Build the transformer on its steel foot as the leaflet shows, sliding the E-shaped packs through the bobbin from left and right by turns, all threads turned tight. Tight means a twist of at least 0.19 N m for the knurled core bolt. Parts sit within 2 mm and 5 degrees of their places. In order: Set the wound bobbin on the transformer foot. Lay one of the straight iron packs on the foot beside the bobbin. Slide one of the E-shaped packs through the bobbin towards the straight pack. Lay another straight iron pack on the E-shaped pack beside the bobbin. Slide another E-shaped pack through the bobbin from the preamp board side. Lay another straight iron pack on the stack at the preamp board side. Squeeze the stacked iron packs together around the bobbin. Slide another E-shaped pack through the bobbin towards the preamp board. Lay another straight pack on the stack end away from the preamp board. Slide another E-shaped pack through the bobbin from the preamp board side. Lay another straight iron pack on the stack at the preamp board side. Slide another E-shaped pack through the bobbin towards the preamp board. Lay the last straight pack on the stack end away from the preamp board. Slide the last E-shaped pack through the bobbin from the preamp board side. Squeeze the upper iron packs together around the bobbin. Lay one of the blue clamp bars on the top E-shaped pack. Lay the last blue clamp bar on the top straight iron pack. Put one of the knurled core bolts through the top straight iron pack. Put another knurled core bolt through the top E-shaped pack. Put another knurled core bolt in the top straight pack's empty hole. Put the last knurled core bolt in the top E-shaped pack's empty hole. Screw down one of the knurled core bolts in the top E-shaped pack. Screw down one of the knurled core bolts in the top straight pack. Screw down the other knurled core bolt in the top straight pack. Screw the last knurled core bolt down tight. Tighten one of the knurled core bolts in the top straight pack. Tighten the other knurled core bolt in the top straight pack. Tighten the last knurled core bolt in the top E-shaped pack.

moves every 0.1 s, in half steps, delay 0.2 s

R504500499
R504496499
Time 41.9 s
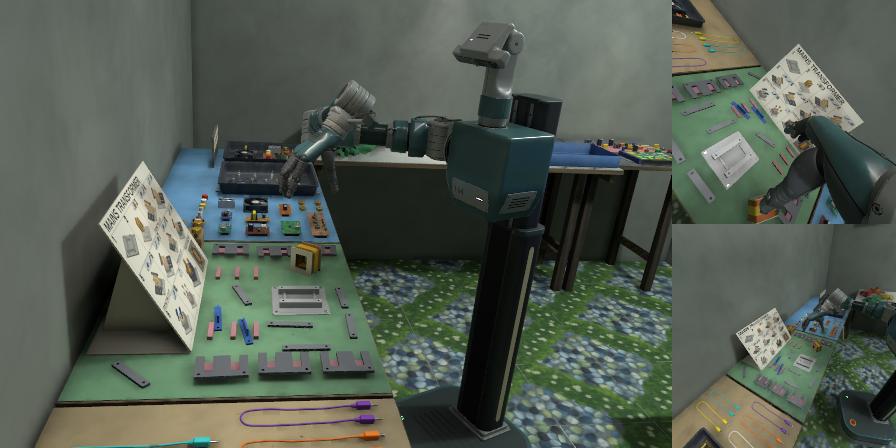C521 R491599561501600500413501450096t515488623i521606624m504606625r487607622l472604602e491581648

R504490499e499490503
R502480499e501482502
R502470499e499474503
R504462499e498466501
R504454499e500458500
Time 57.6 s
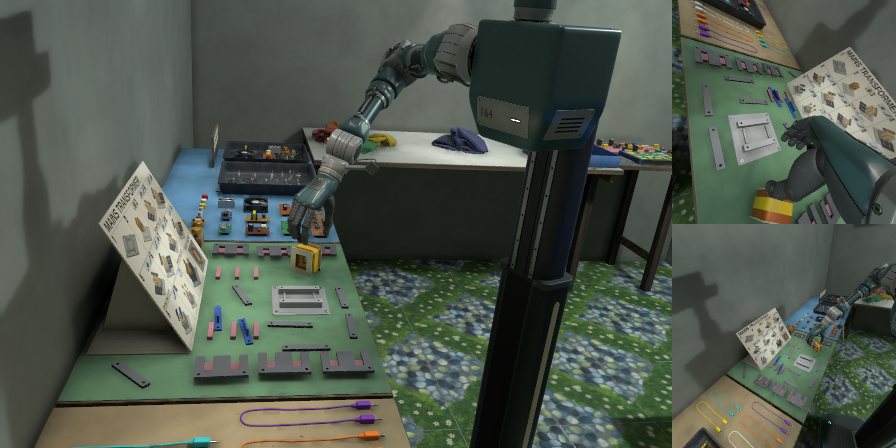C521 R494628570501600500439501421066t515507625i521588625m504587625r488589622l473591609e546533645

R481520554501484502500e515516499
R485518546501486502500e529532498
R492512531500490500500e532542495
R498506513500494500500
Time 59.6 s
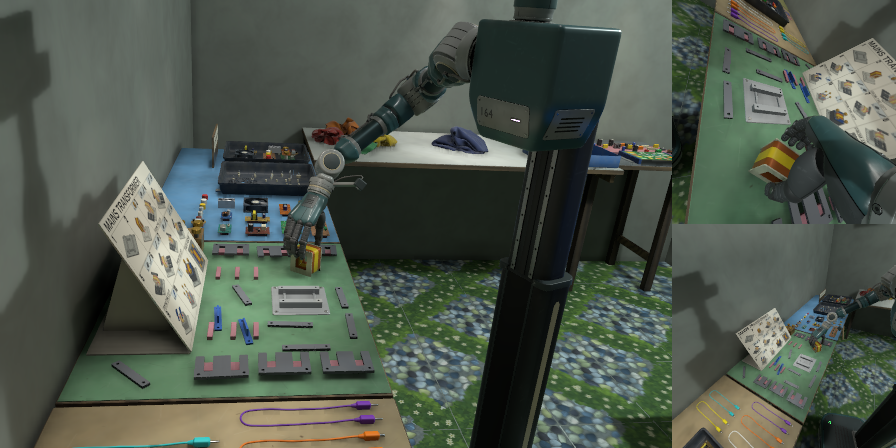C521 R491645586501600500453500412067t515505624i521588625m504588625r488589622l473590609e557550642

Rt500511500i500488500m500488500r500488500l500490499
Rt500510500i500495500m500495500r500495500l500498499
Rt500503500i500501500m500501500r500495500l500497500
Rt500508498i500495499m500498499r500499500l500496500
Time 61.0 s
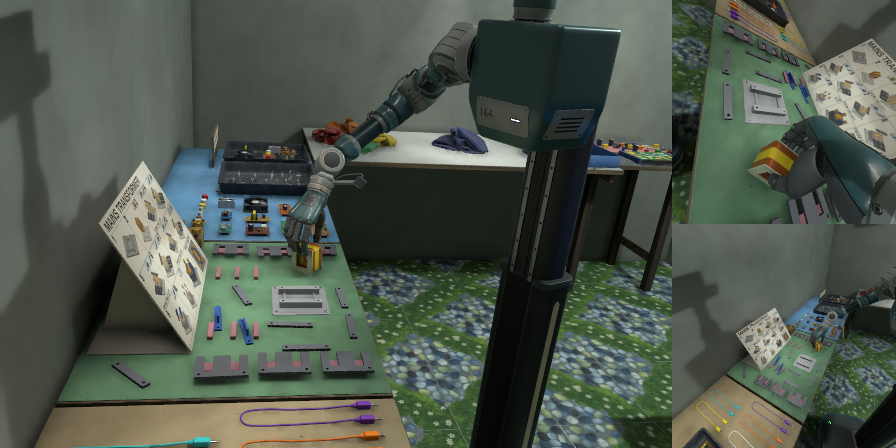C521 R491642586501600500454500411041t516518624i521575626m504575625r487574621l473571609e557549643

R503464397494452502500t500521495
R503484390494448502500i499488497
R502500393492448501500t500520496i499488498
R504510399492452501500t500522495
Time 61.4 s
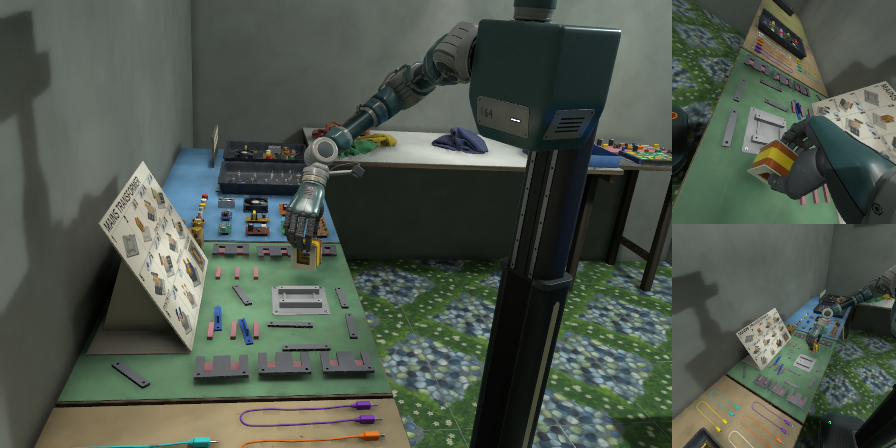C521 R492634568501600496481496402042t515518624i521575625m504575625r487574621l473571609e549547642

R504512418494462502500
R505510443496474501500
R504504471496486501500
R505500490498494501500
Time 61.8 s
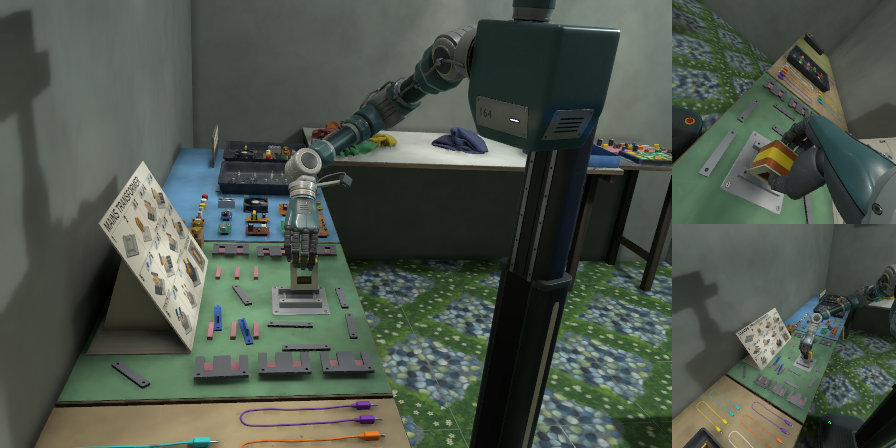C521 R491636549501600492513492401042t515518624i521575626m504575625r487574621l473571609e537559632

hold
hold
hold
hold
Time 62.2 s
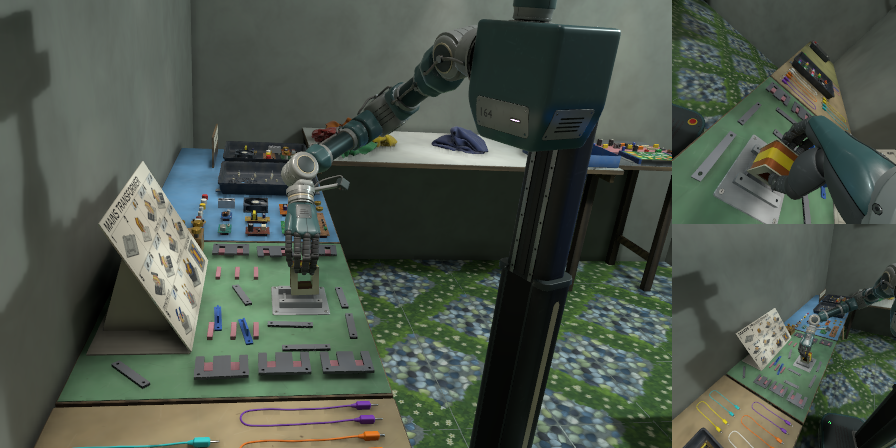C521 R492637547502600491518491402042t515518624i521575626m504575625r487574621l473571609e535563630

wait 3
R502496499
R500500500498502507500
R499504503497502510500
R501506502498500507500t500521495
R502508499
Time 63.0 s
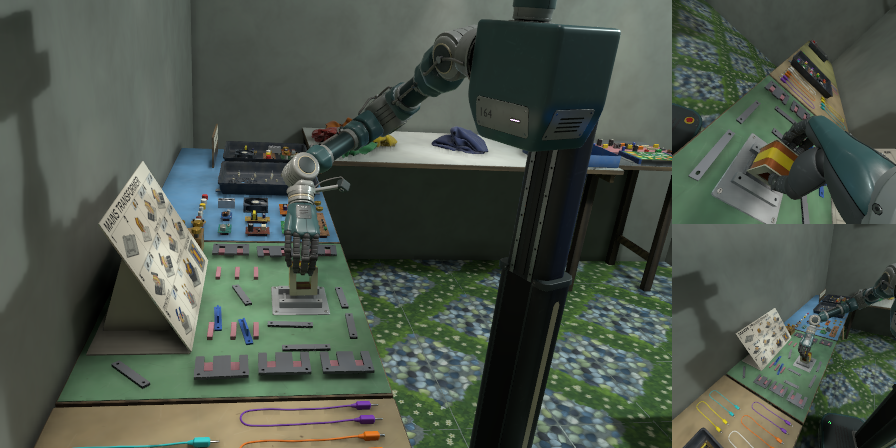C521 R491638547499600490517491402042t515518624i521575626m504575625r487574621l473571609e536563630

R503506501
R501500504
R501498502503500497500
R496496495510500492500
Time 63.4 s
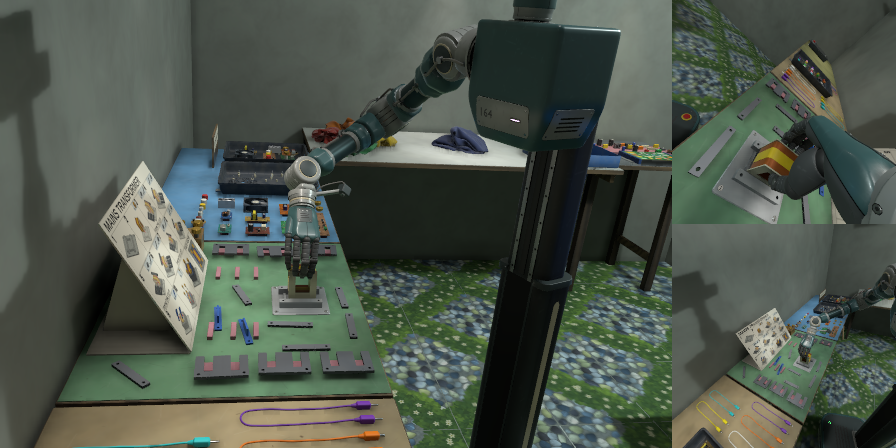C521 R491640548497599490518491402042t515518624i521575626m504575625r487574621l473571609e537564630

R493498488513500489500
R493498488515500488500
R497500492510500492500
R501502496
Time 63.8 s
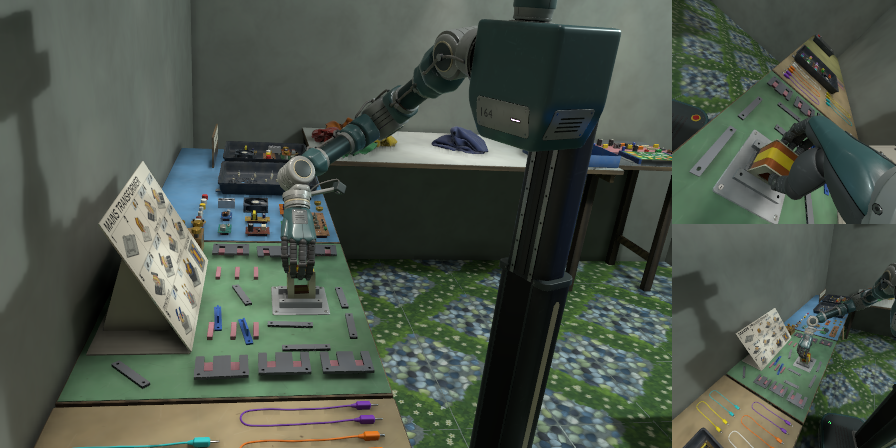C521 R490641547504600497517496402042t515518624i521575626m504575625r487574621l473571609e534565627

R501502497
R495498498
R490496497
R495500498
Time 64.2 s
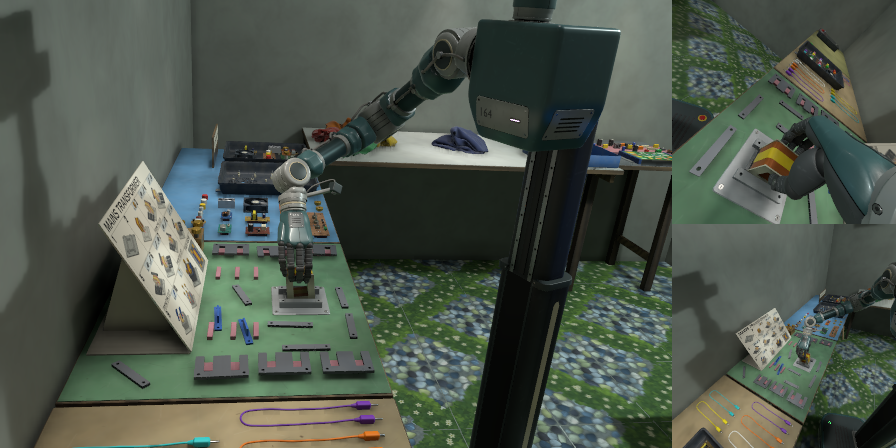C521 R489642546506600500518499402042t515518624i521575626m504575625r487574621l473571609e532567625

R499502498
R506502500498500507500
R511504500498500513500t499522495i500487497
R513504502499500515500
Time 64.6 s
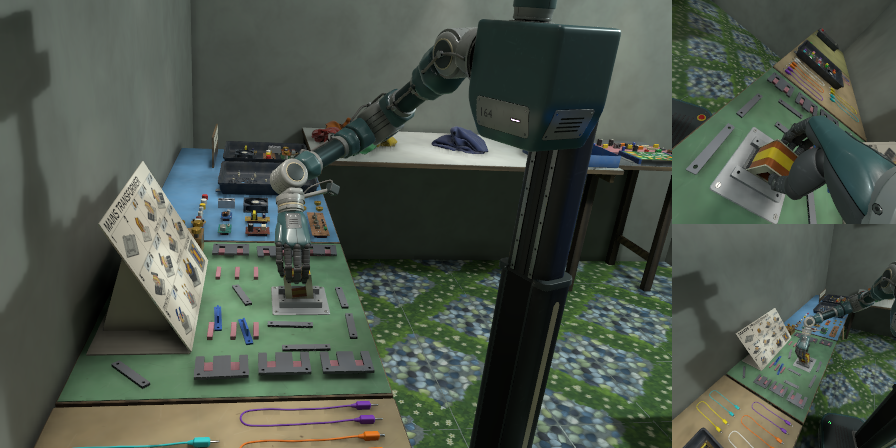C521 R488642546506600500517499402042t515518624i521575626m504574625r487574621l473571609e531568624

R513502500498500513500t499523495
R510502498499500509500
Rt500524494m500493498
hold
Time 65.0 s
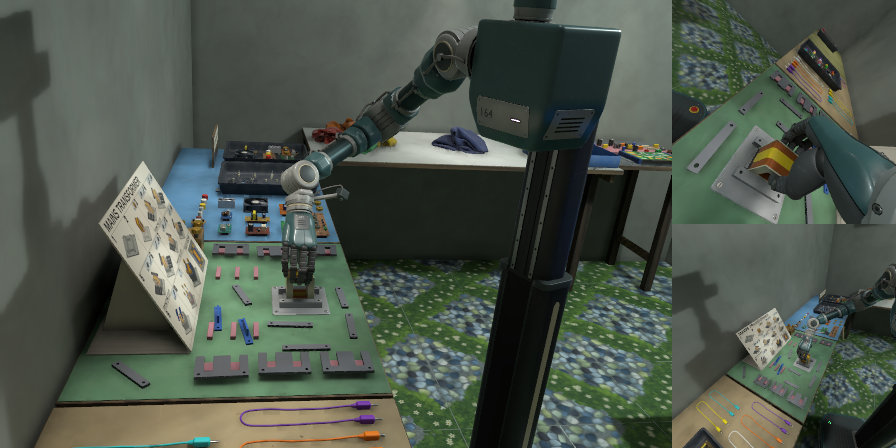C521 R490643546496600498518499402042t515518624i521574625m504574625r487574621l473571609e534566627

hold
R502500499t500518497i500491499m500495499r500498500
Rt500505500i500497500m500498500r500499500
Rt500499500i500501500m500501500r500501500l500501500
Rt500499500i500501500m500501500r500502500l500502500
Rt500499500i500502500m500502500r500502500l500503500
Rt500498500i500502500m500503500r500503500l500503500
Rt500494500i500506500m500506500r500506500l500508500
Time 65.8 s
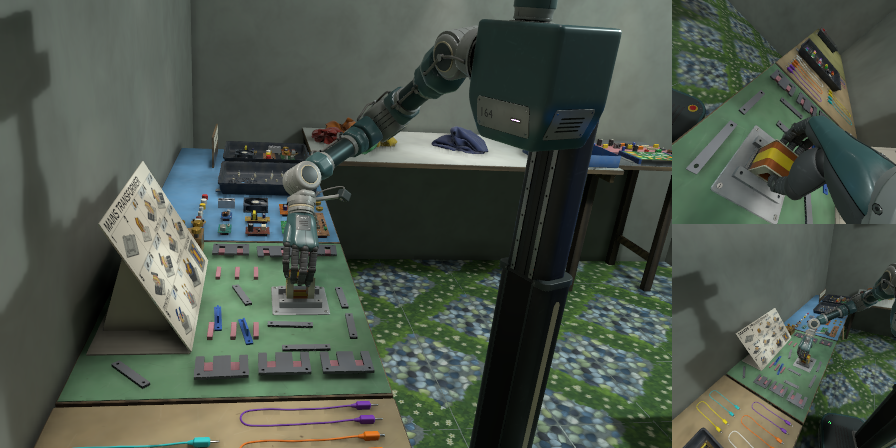C521 R490644546495600498518499402046t515515625i521576626m504576625r487576622l473572609e535566627

Ri500506500m500506500r500507500l500512500
hold
Rt500499500m500502500
hold
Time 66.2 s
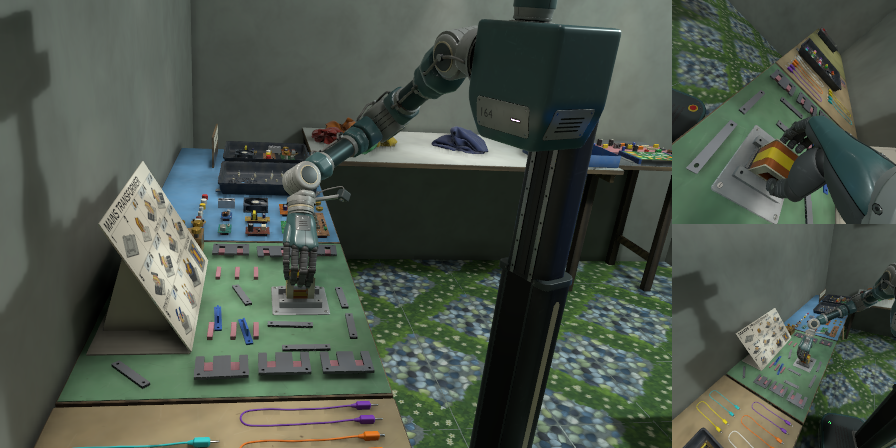C521 R490644546495600498518499402057t515510625i521582626m504582625r487582622l473583609e535566627

hold
R502496499
R502478499
R502458499
R504454499
R504462499
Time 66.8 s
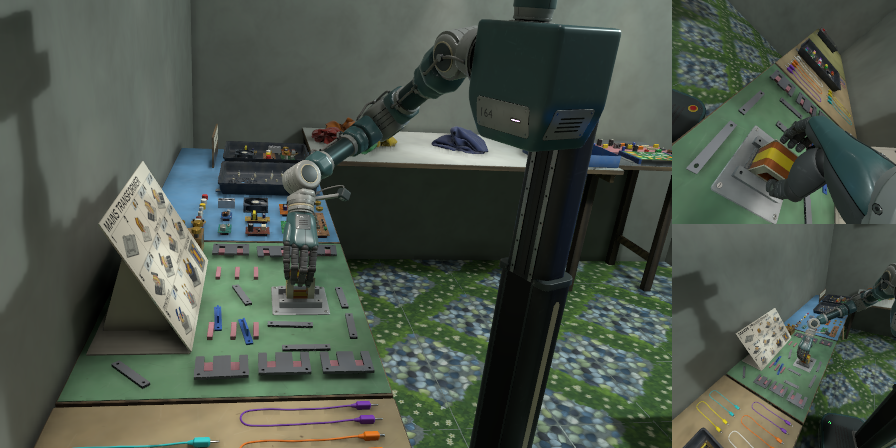C521 R490642546495600498518499402058t515510625i521583626m504583625r487583621l473586609e534565628

R502478499
hold
hold
Ri500501500
